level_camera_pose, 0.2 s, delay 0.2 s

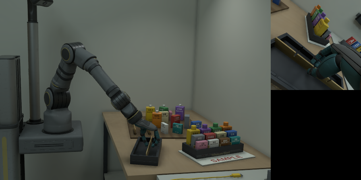R 70 425 1276, 8 99 11, 98 -6 -18, 14, tips 12 25 105, 18 51 106, 3 52 105. Base. Camera 470, 0 16 99, 100 -2 0
R517606569508599511598494482014t500500500i500500500m500500500 B500500500

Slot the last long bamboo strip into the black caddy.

R517605569508599511598494482015t500500499i500502500m500501501
